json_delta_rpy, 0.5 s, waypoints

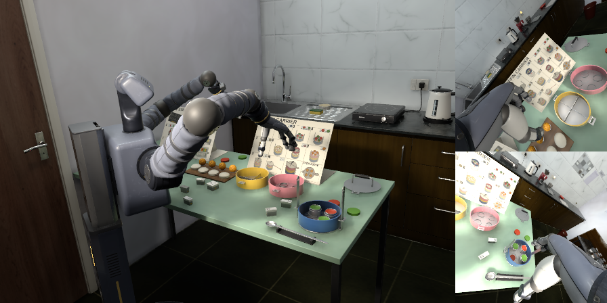R 462 -270 325, 0 0 -100, 100 0 0, 96, tips 15 -12 123, 21 106 124, 4 106 125, -13 107 122, -28 104 102. L 569 220 328, 0 0 -100, -100 0 0, 41, tips 15 -9 124, 15 -85 125, 6 -44 74, -10 -40 66, -21 -39 60. Base. Camera -243 -1283 764, 43 84 -33, 88 -48 -7

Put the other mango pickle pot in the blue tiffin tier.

{"right": {"position": {"x": 1.0, "y": 1.6, "z": -0.9}, "rotation": {"roll": -0.1, "pitch": 0.1, "yaw": 0.0}}, "left": {"position": {"x": 0.7, "y": 1.1, "z": -0.7}, "rotation": {"roll": -0.1, "pitch": 0.1, "yaw": 0.0}, "thumb": {"thumb_x": 0.0, "thumb_y": -0.1, "thumb_z": 0.0}, "index": {"index_x": 0.0, "index_y": -0.2, "index_z": 0.0}, "middle": {"middle_x": 0.0, "middle_y": 0.0, "middle_z": 0.1}, "ring": {"ring_x": 0.0, "ring_y": -0.2, "ring_z": -0.5}, "little": {"little_x": 0.3, "little_y": -0.5, "little_z": -0.3}}, "base": {"forward": 109.4, "left": 15.0, "turn_left": 16.4}}
